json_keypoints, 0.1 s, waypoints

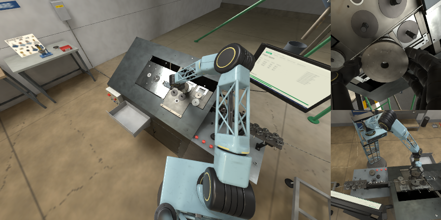R 904 178 1191, 63 -30 -72, 75 48 46, 98, tips 0 -64 176, 30 49 178, 0 58 179, -30 50 178. Base. Camera 15 215 1939, 60 10 -80, 16 -99 0
{"arm": {"points": [828.3, 213.9, 1276.7, 859.6, 149.4, 1163.9, 948.1, 205.8, 1217.9], "thumb": [0.0, -63.6, 175.7], "index": [30.3, 49.3, 178.1], "middle": [0.0, 57.7, 178.5], "ring": [-30.3, 49.6, 178.3]}, "base": [0.0, 0.0, 0.000]}

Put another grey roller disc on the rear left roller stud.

{"arm": {"points": [843.9, 232.7, 1282.1, 884.9, 176.4, 1171.7, 959.9, 225.3, 1222.6], "thumb": [0.0, -37.3, 174.9], "index": [30.3, 37.6, 176.3], "middle": [0.0, 46.4, 178.4], "ring": [-30.3, 38.4, 177.2]}, "base": [0.4, 0.0, 0.000]}
